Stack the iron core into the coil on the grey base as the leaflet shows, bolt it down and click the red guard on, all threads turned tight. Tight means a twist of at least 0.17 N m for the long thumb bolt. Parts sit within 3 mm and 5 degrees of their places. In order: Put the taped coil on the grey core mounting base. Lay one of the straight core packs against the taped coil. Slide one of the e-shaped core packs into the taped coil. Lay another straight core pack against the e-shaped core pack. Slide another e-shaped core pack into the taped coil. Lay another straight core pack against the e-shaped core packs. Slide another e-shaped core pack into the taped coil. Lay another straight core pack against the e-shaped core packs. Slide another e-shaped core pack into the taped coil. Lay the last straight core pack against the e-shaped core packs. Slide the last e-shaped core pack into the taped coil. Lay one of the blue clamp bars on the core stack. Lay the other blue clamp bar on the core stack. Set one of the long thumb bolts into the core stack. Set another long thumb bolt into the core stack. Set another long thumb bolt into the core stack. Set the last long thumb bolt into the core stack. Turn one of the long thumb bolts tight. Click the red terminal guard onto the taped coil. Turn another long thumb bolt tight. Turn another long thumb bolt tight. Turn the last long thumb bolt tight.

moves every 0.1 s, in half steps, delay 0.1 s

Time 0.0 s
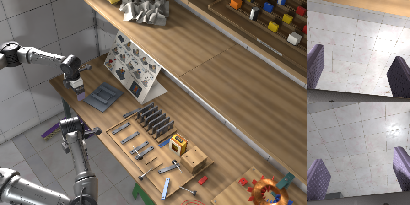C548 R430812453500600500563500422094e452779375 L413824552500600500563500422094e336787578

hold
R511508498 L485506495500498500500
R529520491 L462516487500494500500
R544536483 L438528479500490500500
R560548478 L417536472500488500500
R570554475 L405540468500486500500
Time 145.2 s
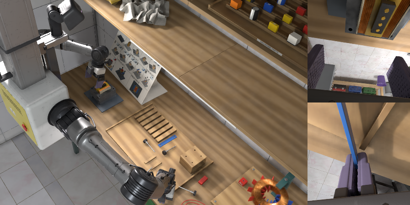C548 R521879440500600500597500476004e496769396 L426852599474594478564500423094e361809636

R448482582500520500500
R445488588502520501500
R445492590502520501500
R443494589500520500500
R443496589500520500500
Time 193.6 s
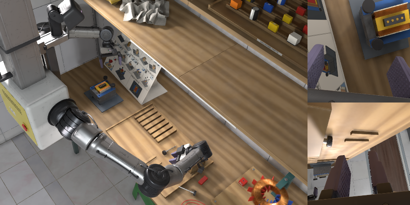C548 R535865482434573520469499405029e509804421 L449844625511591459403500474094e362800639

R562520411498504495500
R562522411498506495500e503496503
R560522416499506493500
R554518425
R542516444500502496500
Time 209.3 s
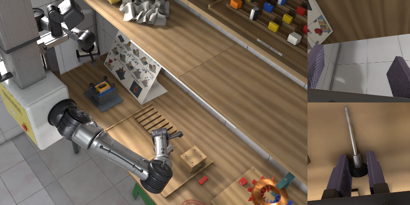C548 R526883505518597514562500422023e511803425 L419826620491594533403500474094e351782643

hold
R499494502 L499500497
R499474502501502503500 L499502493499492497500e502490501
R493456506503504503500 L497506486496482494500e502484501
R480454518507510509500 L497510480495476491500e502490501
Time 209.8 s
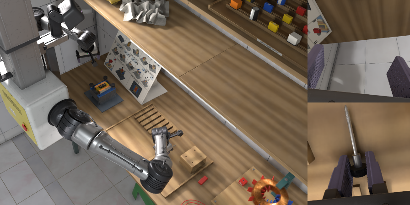C548 R525879506518597515561501421022e512802424 L419826619491594532405501470094e351781643

R463462533513518516500 L495512474495470491500e504504500
R452464543515522521500 L494510472495468491500e504512500
R448466548516524524500 L497510471493466491500
R446468549516524524500 L496514473493466491500
R443470550516524524500 L494514472495466491500
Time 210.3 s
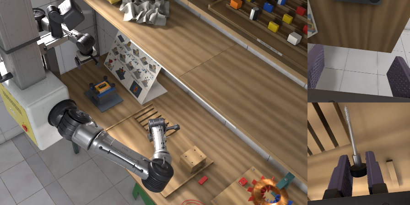C548 R514868516505597525544520412022e512801425 L418829612491597524418507443094e352782643

R442472554516524526500 L494514472494466493500
R442472554513522527500e506512528 L496514473494466493500
R441472556513522527500e507512531 L496514473494466493500
R439474555513522527500 L495514470494466493500
R437476554510522528500 L495516470493466495500
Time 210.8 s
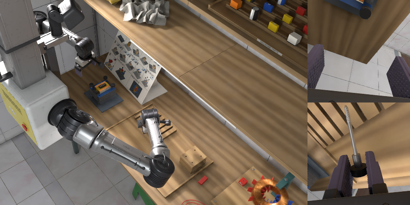C548 R498861530489592538516539410022e514805432 L417833604491598516441508420094e353786642

R439476555510522528500 L494516472493464495500
R441476556510522528500 L496516473493464495500
R439476555508520529500 L496516473493466497500
R439476555507520531500 L494516472494466498500
R439476555507520531500 L494516472494466498500
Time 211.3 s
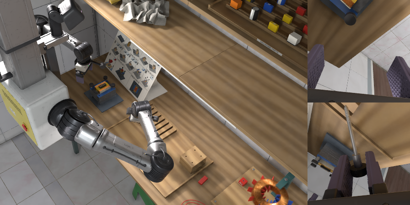C548 R481854545474583549486547413022e514813442 L416838596491599507471504404094e354791641

R439478555507518531500 L496516473494468498500
R439478555507518531500e490534548 L496516477494470500500
R440478553504518532500e487532549 L497512481496476500500
R440478553504518532500e482536549 L498508488498484499500
R442480554504516532500 L498504495498494499500
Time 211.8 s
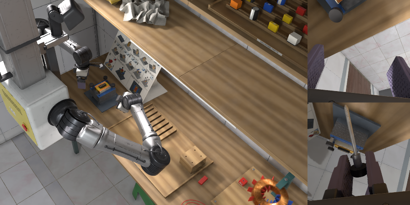C548 R464848560460571559457542420022e511822455 L415841590491600501498501400094e355796640

R439482555504516534500
R442482554504516534500 L500500500500500500500
R442484552502514533500
R443484550501512535500
R446488549501512535500
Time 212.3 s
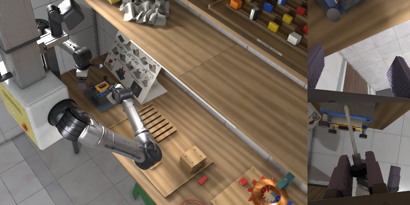C548 R448843575449555566435527428022e503834469 L414842589491600500500500400094e355797640

R446492547501512535500e458538539
R450496544501510535500
R459502537501508530500
R469510529500506526500
R481522516500504517500
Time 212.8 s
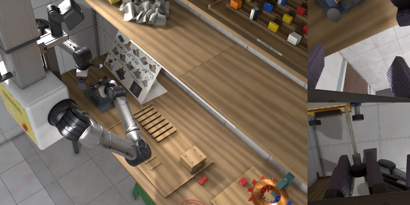C548 R435842587441537572424504435022e491845479 L414842590491600500500500400094e355797640

R491528507
R497518501
R500506500500500500500
hold
hold
hold
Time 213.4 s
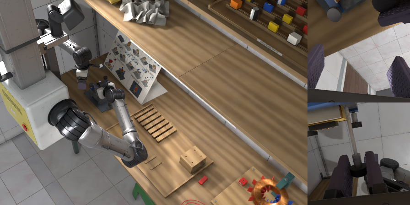C548 R433846588440534572423500436022e487848479 L414842590491600500500500400094e355797640

R500504500498500499500
R499510502
R499512502497500501500
R499512502
R500512500
R500510500
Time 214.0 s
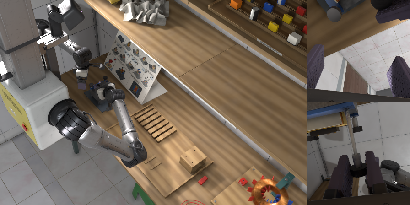C548 R433849589440535572423499436022e487848480 L414842590491600500500500400094e355797640

R500510500
R500512500
R500512500
R500512500
R500512500
